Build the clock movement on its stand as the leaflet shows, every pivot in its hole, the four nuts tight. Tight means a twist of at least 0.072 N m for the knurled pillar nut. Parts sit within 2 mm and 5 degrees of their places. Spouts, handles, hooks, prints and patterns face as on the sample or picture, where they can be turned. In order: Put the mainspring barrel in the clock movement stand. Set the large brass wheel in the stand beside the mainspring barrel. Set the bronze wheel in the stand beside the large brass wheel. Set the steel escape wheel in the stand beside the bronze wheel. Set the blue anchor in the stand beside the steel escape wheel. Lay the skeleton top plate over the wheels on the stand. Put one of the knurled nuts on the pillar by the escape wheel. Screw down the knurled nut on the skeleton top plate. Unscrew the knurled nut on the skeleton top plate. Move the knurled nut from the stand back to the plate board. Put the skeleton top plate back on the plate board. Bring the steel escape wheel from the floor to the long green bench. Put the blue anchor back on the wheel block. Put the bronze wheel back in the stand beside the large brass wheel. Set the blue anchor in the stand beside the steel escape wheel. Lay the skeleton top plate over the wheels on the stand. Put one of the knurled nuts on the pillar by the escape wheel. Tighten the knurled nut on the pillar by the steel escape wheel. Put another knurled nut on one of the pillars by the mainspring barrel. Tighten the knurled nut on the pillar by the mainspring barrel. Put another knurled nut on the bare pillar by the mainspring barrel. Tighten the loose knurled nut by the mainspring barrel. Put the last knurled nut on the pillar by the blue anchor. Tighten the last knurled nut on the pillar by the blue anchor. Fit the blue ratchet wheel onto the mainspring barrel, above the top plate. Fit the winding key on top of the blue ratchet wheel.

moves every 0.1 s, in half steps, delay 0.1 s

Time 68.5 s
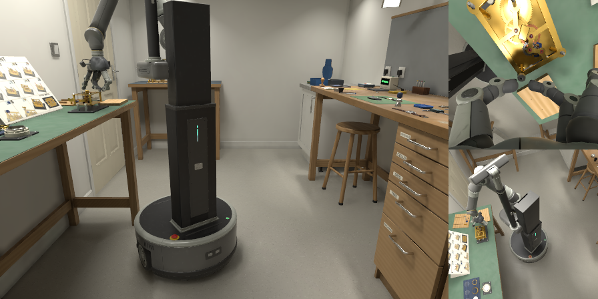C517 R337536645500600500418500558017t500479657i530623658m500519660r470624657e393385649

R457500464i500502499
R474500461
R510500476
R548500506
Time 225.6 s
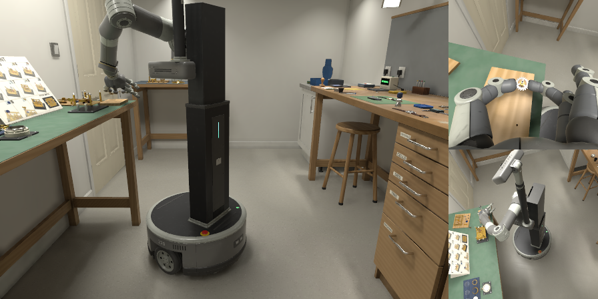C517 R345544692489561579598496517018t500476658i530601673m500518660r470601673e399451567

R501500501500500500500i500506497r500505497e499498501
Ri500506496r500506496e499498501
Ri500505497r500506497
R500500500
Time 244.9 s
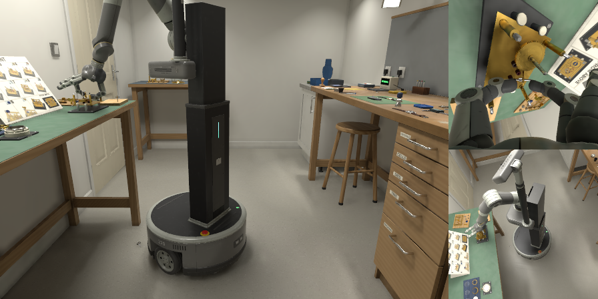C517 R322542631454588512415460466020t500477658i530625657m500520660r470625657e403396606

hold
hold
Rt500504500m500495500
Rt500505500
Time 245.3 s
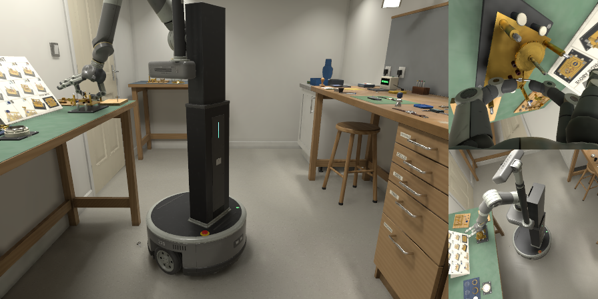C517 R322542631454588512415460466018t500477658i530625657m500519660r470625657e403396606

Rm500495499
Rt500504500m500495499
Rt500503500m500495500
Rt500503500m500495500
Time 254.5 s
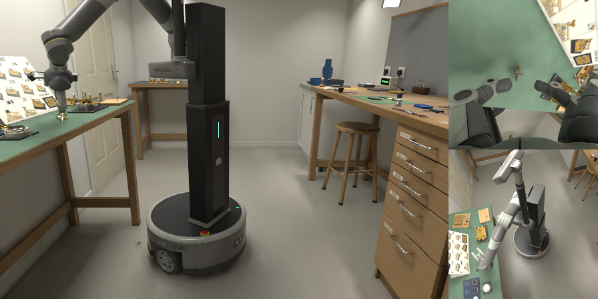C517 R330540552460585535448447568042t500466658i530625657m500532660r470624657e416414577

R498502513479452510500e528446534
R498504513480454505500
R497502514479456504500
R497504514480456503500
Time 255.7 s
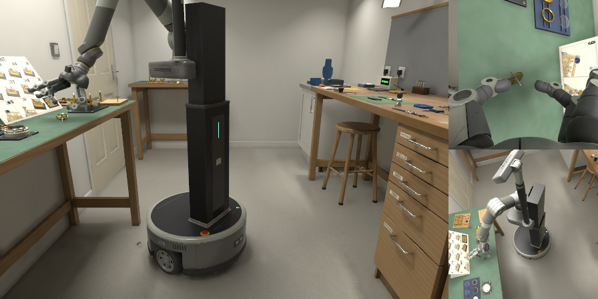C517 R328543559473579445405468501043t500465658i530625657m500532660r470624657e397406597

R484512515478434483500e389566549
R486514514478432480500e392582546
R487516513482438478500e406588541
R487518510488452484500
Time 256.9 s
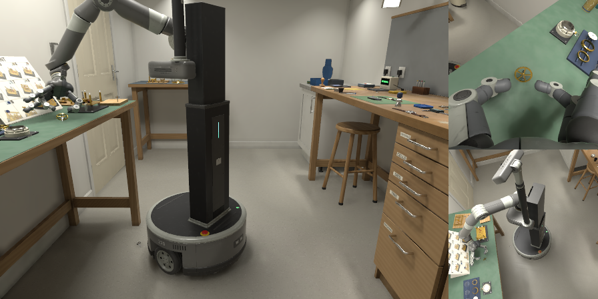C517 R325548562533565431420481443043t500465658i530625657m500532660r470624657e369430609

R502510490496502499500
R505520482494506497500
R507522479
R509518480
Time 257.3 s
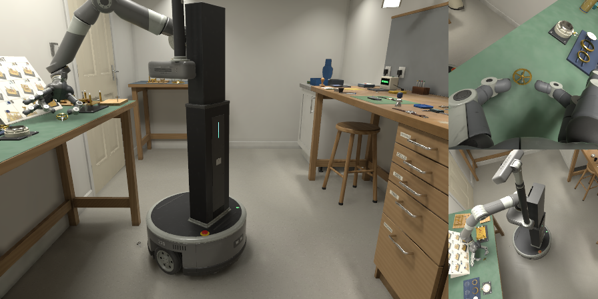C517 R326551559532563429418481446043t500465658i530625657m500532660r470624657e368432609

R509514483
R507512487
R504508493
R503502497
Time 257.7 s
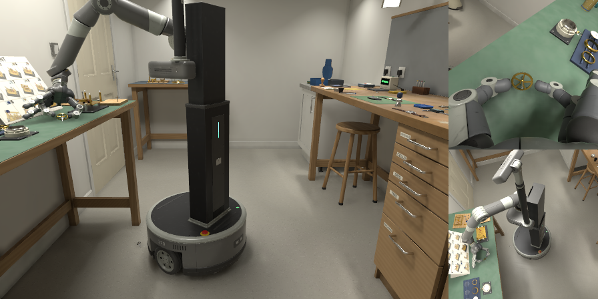C517 R328554556532563429418481446043t500465658i530625657m500532660r470624657e368434607

hold
hold
Rt500506500m500496500
Rt500507500m500495500
Rm500495500
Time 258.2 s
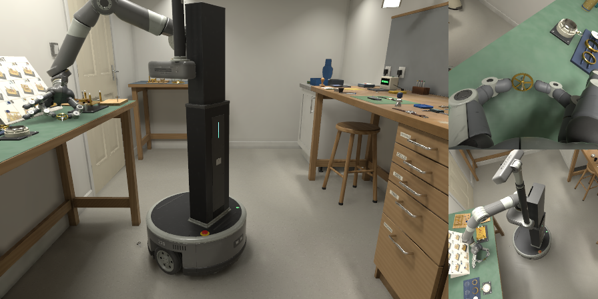C517 R328554556532563429418481446036t500469658i530625657m500529660r470624657e368434607

Rt500504500m500495500
Rm500495500
R500500500t500498500m500499499
Rt500500499i500496503m500496498r500497503
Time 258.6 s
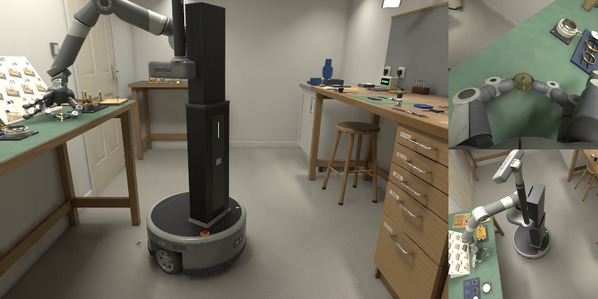C517 R328554556532563429418481446031t500472658i530625657m500526661r470624657e368434607

Ri500493506r500493506
Rt500503499i500493506m500495499r500493506
R500498500i500492506r500492506
R500494500i500492506r500492506
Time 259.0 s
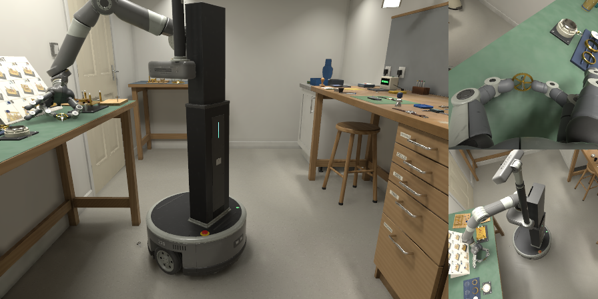C517 R328554556532563429418481446030t500471658i530617663m500525660r470617663e368434607

R500488500i500492506m500495498r500492506
R501484501i500492505r500492505
R500476500i500493504r500494504
R500470500
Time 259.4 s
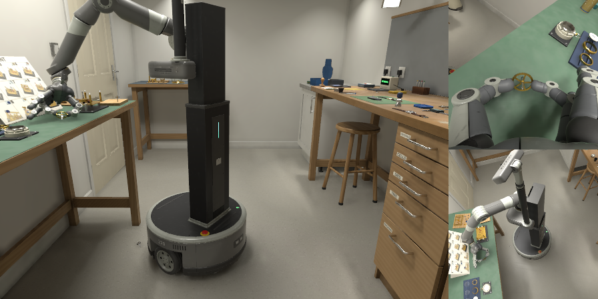C517 R328550556532563429418481446030t500471658i530606670m500525660r470607670e369431607

R500466500i500494503r500495503
R500464500r500497502
R501470501
R501476501
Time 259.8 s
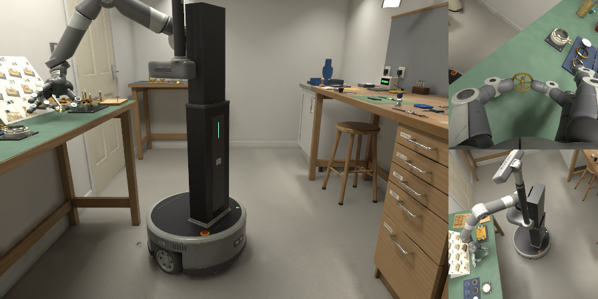C517 R328543556532563429418481446030t500471658i530601673m500525660r470604672e371426608

R500486500
hold
hold
hold
R501498501503510500500e513488490
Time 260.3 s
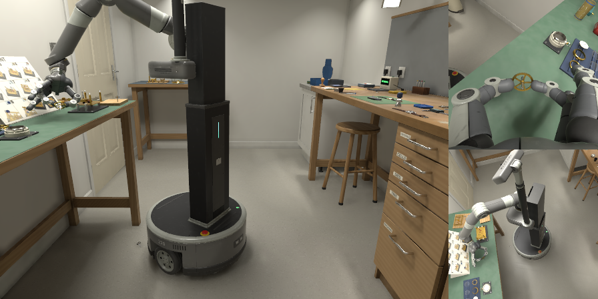C517 R328542556532563429418481446030t500471658i530601673m500525660r470604672e372425609

R501496501507522499500
R504492501510526499500
R504490501508526500500
R503486500510526502500
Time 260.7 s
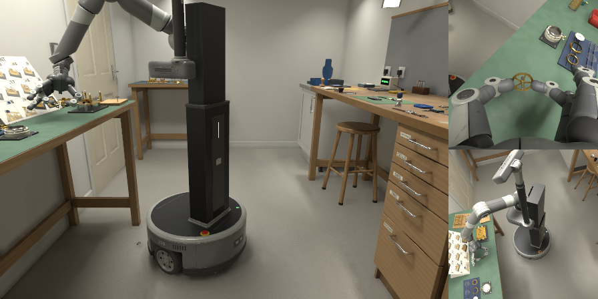C517 R328540556521566428410484458030t500471658i530601673m500525660r470604672e378418606

R504482499511526503500
R506478500511524503500
R504476501510524504500
R504474501511524506500
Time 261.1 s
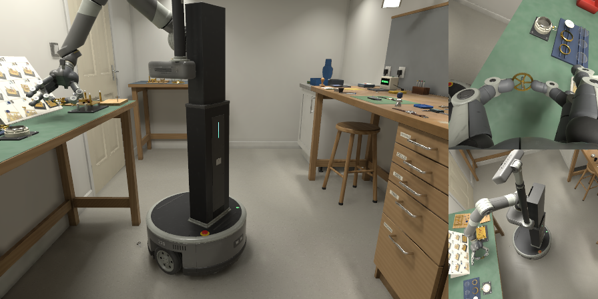C517 R328537556506572431404485476030t500471658i530601673m500525660r470604672e387408605

R504472501511524506500
R506470500510524507500e560460490
R504468501510524507500
R504466501511524509500
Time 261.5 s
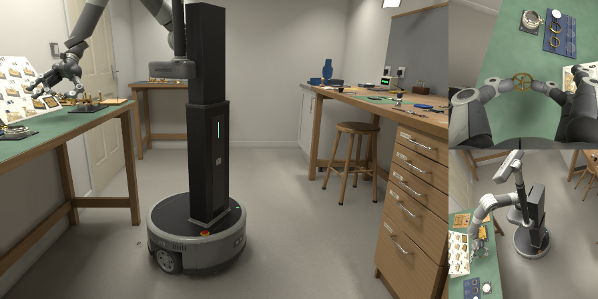C517 R329531557490577437402481493030t500471658i530601673m500525660r470604672e400399603

R506464503511524509500
R507464507511524509500
R504464510510524510500
R503464517510524510500
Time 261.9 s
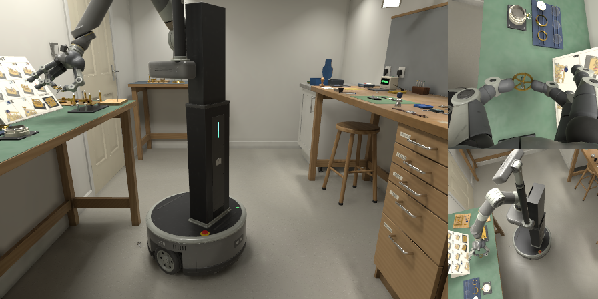C517 R330523558474580447404475510030t500471658i530601673m500525660r470604672e413391606

R504466521511526509500
R502470528513526510500e540470533
R504476533513526510500e533474534
R502482540513528507500e528480529
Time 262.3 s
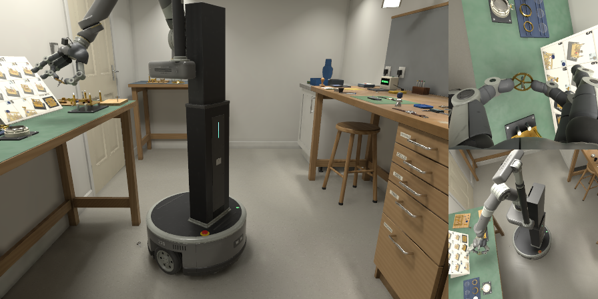C517 R330516564458581460410466526030t500471658i530601673m500525660r470604672e422384612

R502490540513528507500e515484530
R498494541514528509500e498486535
R499498545518530507500e491492531
R499498545518530507500e497496511
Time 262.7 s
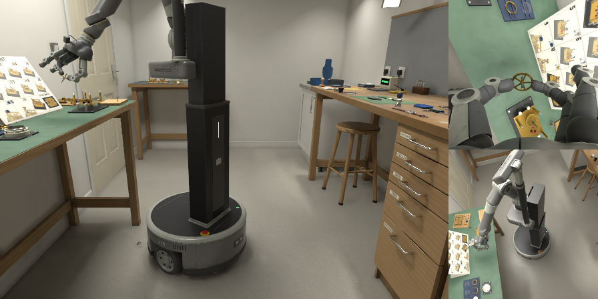C517 R329513574446582479419458541030t500471658i530601673m500525660r470604672e423381620

R502502545517528506500e503502494
R498500544515522504500
R498500547517516500500
R499500548516510496500
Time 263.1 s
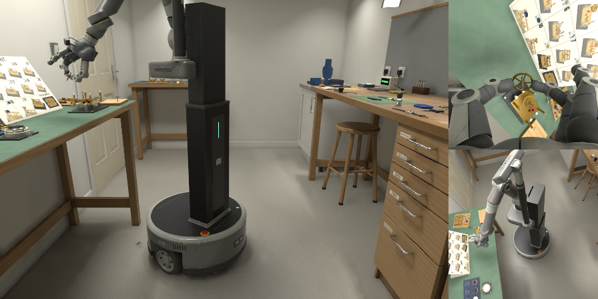C517 R329513584441581499430449550030t500471658i530601673m500525660r470604672e424381619

R498500547513506493500
R496498548511502492500
R496496548511502489500
R496496545510502487500
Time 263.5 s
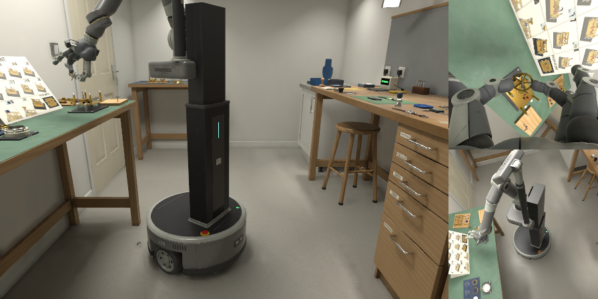C517 R329513595446583510429448547030t500471658i530601673m500525660r470604672e422381623

R496498545509504489500
R496500545507504487500
R496498545507502487500
R496496542504502487500
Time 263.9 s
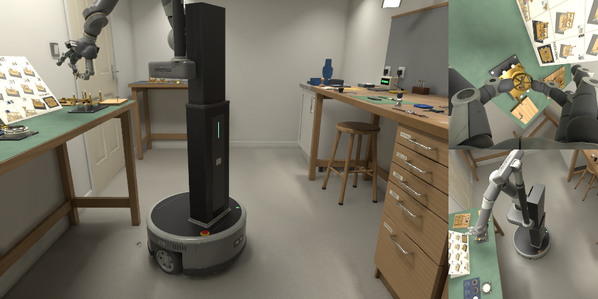C517 R328512605454587516425452546030t500471658i530601673m500525660r470604672e420380627

R496498542503504486500
R496502542503502486500
R497506540503502486500
R497508537500502486500
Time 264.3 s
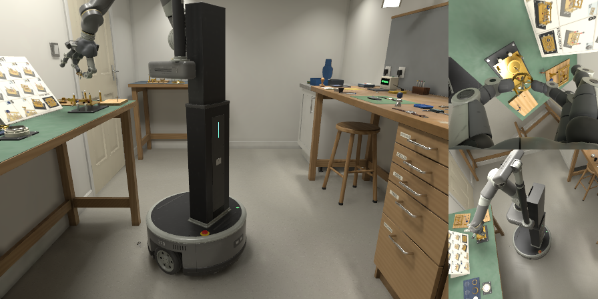C517 R328512615464591519421459546030t500471658i530601673m500525660r470604672e417380630

R497512531499500484500
R497516528497500483500
R495520524497500483500
R497522520496498484500
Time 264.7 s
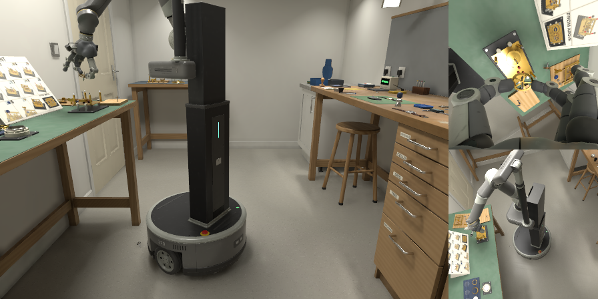C517 R327516621475595518417470546030t500471658i530601673m500525660r470604672e411382633

R497522514496496484500
R498522510493496484500
R498522507492496486500
R500520506490496487500
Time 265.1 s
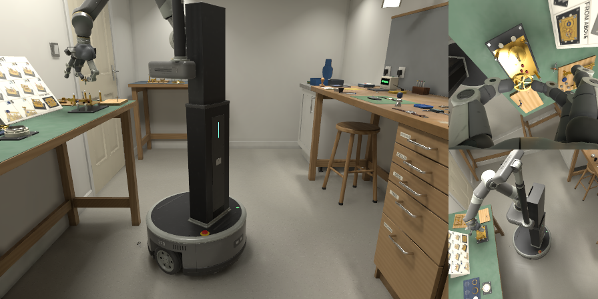C517 R327521624487598514413482545030t500471658i530601673m500525660r470604672e404385635

R499516504490496487500
R499512504490496490500
R499510501489494491500
R501506501489494491500
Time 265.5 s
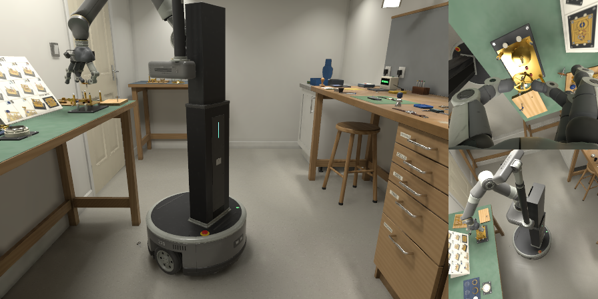C517 R327524625495600506410493543030t500471658i530601673m500525660r470604672e399387639

R499504501489496494500
hold
R500500500499500499500t500504498m500496499r500501499
hold
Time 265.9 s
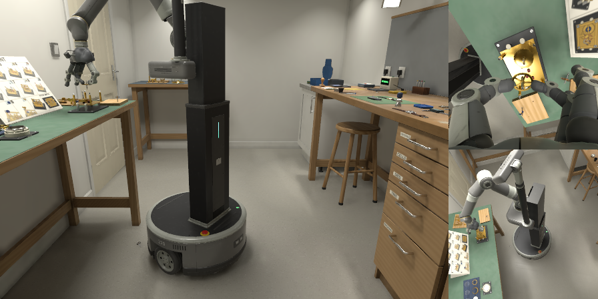C517 R327525625499600500409499541030t500471658i530601673m500525660r470604672e397388642

hold
R501510504r500498501
R506524506
R504540504
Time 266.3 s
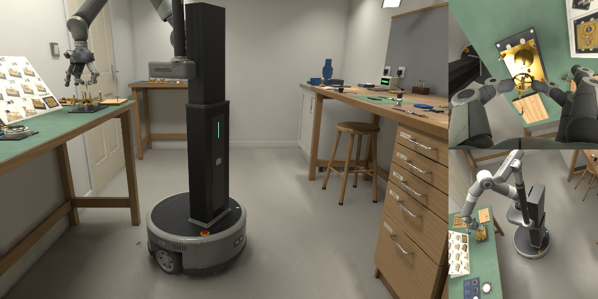C517 R327527625499600500409499541030t500472658i530601673m500525661r470604672e396389641

R500548503m500495498r500498501
R499544501
R501536501499500501500
R503526500r500498501
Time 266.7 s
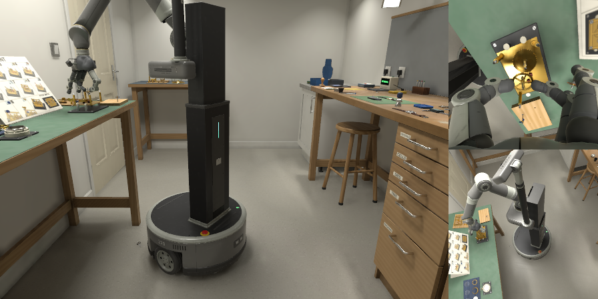C517 R327536625499600500409499541030t500472658i530601673m500525661r470602673e390393641

R500516500
R499508499
R499504496
R500506497
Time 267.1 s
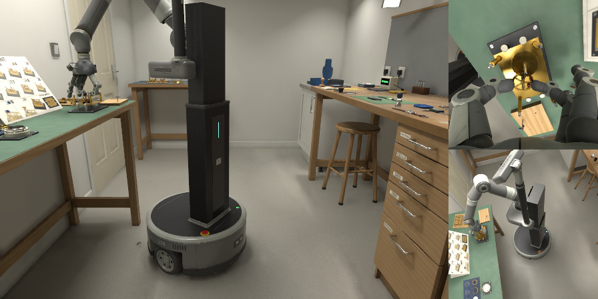C517 R327540625499600500409499541030t500472657i530601673m500525661r470600674e389394641

R499510499
R500510500
R500506500
R500502500
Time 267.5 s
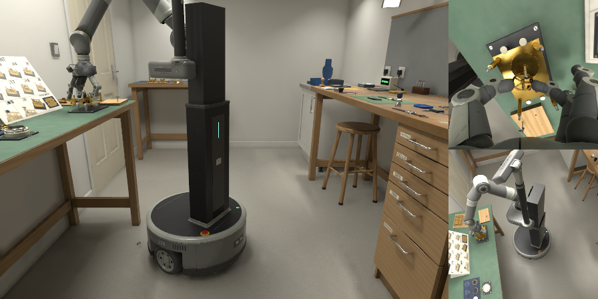C517 R327542625499600500409499541030t500472657i530601673m500525661r470600674e388395640

hold
R501502501
hold
Rt500502499m500496498
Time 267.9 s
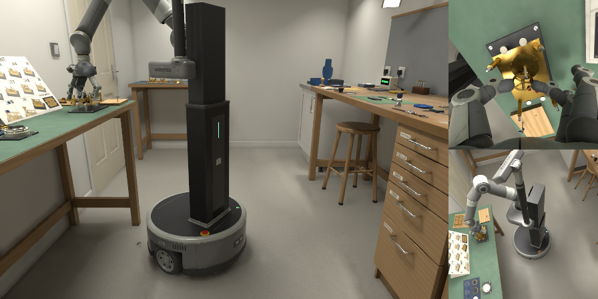C517 R327542625499600500409499541030t500472657i530601673m500525661r470600674e388395640

Rt500501500m500499500
Rt500499500m500501500
Rt500498500m500502500
Rt500496500m500504500
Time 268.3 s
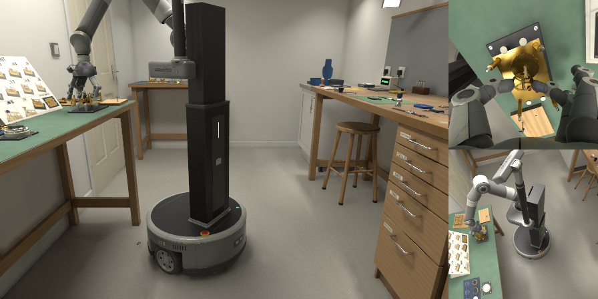C517 R327542625499600500409499541032t500471657i530601673m500526661r470600674e388395640

Rt500495501m500505500
Rt500497500i500503498m500505500r500503498
Ri500513492m500503500r500513492
Ri500515490m500501500r500516490
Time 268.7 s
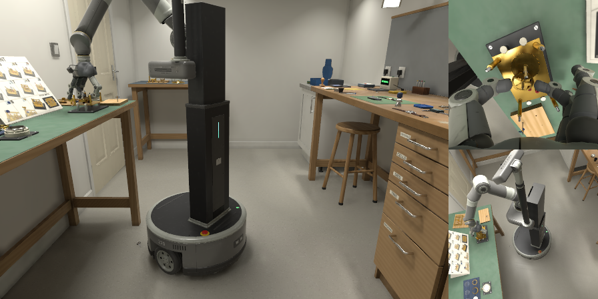C517 R327542625499600500409499541041t500467657i530605671m500532661r470604672e387395640

Ri500514491r500516489
R500496500i500510493r500512491
R500486500i500508494r500508493
R499474501500502500500i500506495r500505496
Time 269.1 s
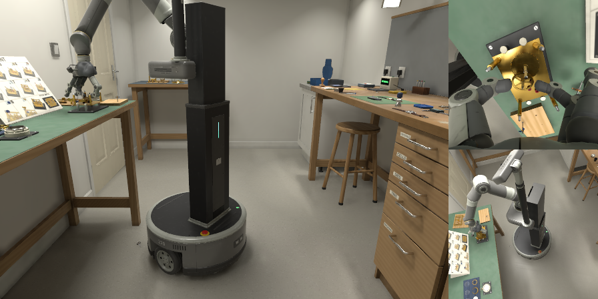C517 R327541625499600500409499541041t500467657i530620660m500532661r470622660e388394640

R487462510500512500500
R473458524500528500500
R450466540500550500500
R431480555501568499500
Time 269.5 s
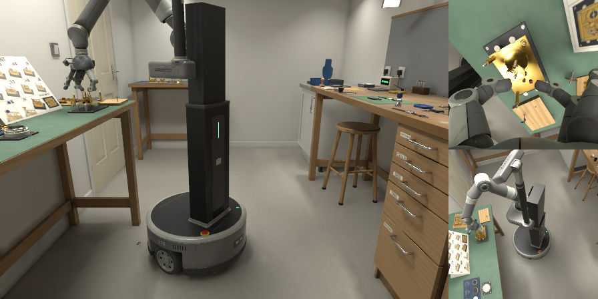C517 R321532630498600500420499560041t500467657i530624657m500532661r470624657e390393641

R423494561503574500500
R421504562501576501500r500500499
R424514562501576501500
R425524561501574501500r500502498
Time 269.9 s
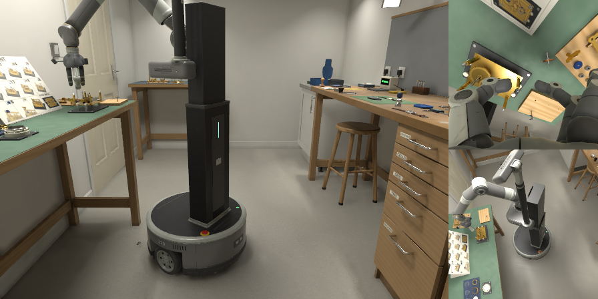C517 R304533644500600502467498594041t500467657i530624657m500532661r470621660e380401640

R440538547501558501500r500503497
R460544533501540501500r500503497
R481538518503520503500r500505496
R494526506r500505496
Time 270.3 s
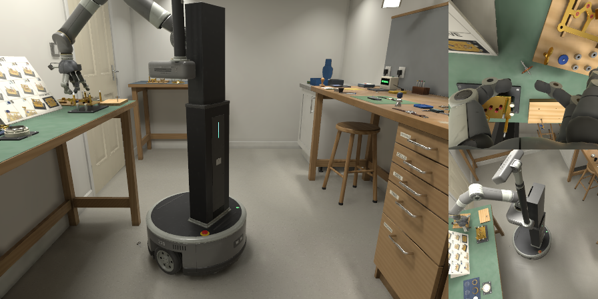C517 R294541652501600503500497600041t500467657i530624657m500532661r470621661e371411640

R501514499
Rr500502498
R500498500500500500500
R500498500
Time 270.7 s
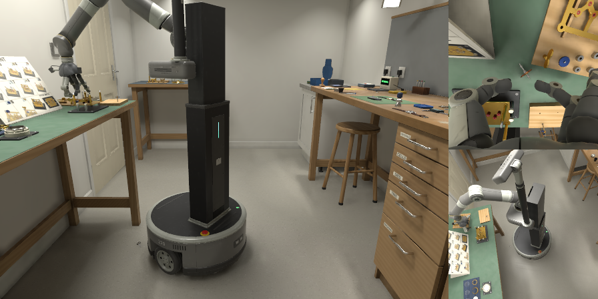C517 R294543652500600503500497600041t500467657i530624657m500532661r470625657e371412640

hold
hold
hold
R500516500
R500532500
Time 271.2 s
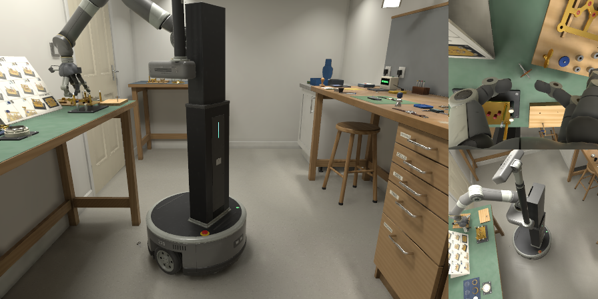C517 R294544652500600504500496600041t500467657i530624657m500532661r470625657e370413640

R500542500
R500540500
R500532500
R500522500
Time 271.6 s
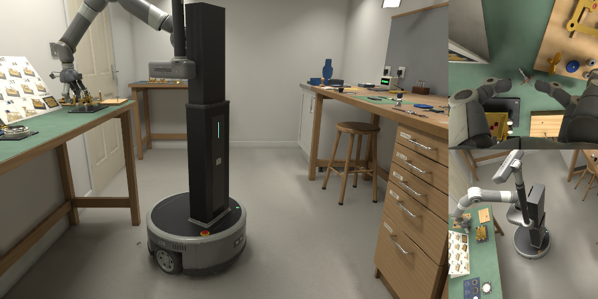C517 R294553652500600503500497600041t500467657i530624657m500532661r470625657e367418640

R501510499
R504504496
R510500493
R516500490
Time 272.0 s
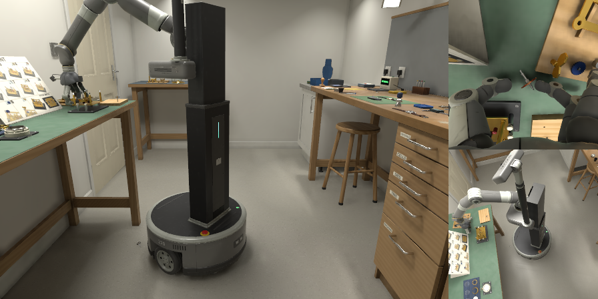C517 R295554651500600503500497600041t500467657i530624657m500532661r470625657e367418639

R516500488
R513498487
R512498486
R510500485
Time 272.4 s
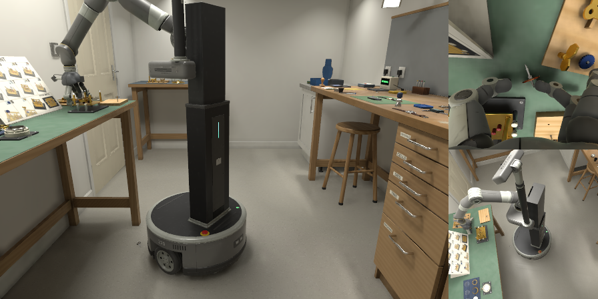C517 R298554648500600504500496600041t500467657i530624657m500532661r470625657e368416637

R509500483
R507500485
R503500492
hold
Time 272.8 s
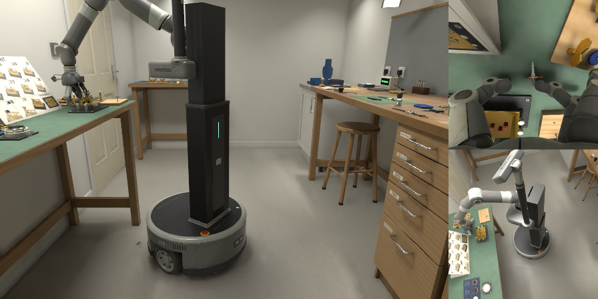C517 R299554645500600504500496600041t500467657i530624657m500532661r470625657e369415636

hold
hold
R500500497500506500500
R500500494500510500500
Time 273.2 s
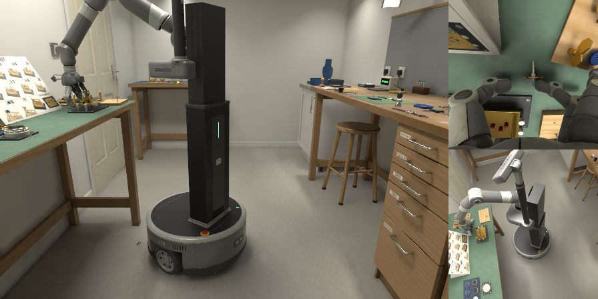C517 R299554645500600504502496600041t500467657i530624657m500532661r470625657e369415635

R499500493500512500500
R497500494500512500500
R497500494500512500500
R499500496500510500500
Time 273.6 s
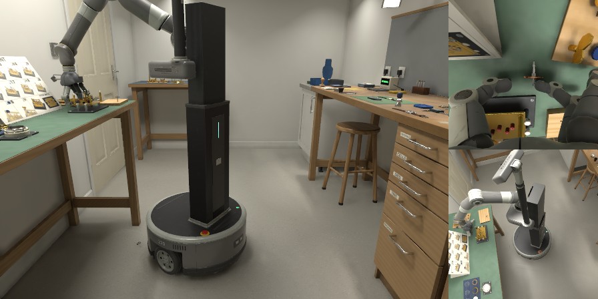C517 R299554643500600504511496599041t500467657i530624657m500532661r470625657e369416633

hold
R501498501
R503498511
R504500521
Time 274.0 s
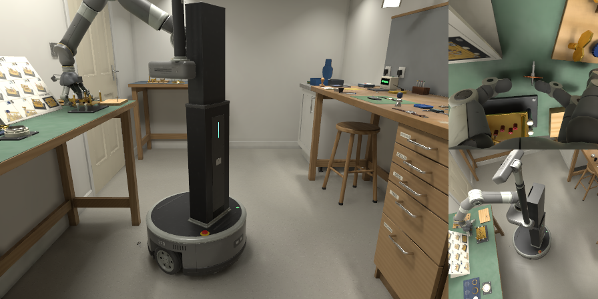C517 R299554644500600504513496599041t500467657i530624657m500532661r470625657e369416633

R505500526
R504498524
R503498514
hold
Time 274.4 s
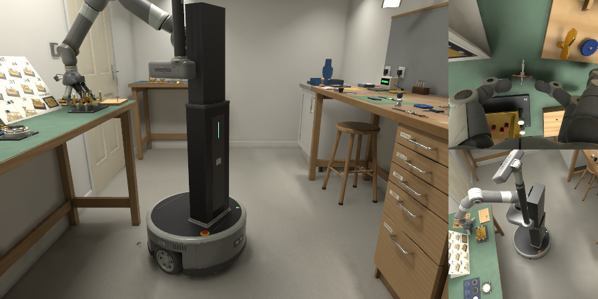C517 R300554648500600503513497599041t500467657i530624657m500532661r470625657e369415636

hold
R494500500501502501500
R489504500501504501500
R487506498504506501500
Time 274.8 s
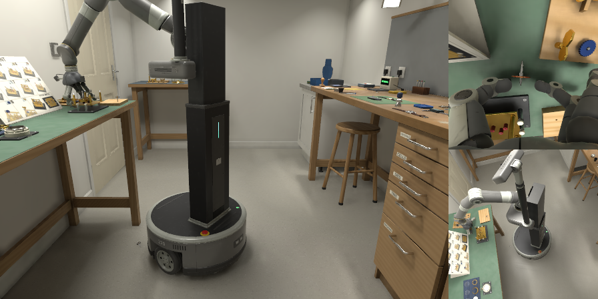C517 R299554648500600504514496599041t500467657i530624657m500532661r470625657e368416635

R489508500504506501500
R490508498504504501500
R493506501
R497504500
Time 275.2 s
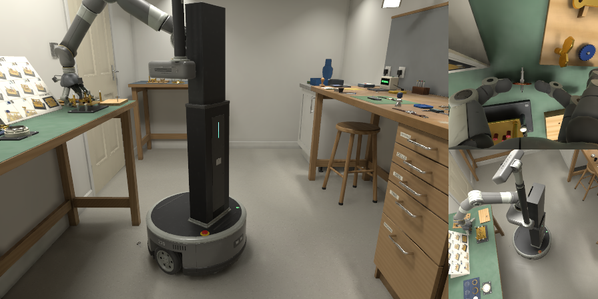C517 R296556648499600507518493598041t500467657i530624657m500532661r470625657e367418633

hold
R500500500
hold
Rt500505500m500495499
R500500500500502500500m500494499
Rt500505501
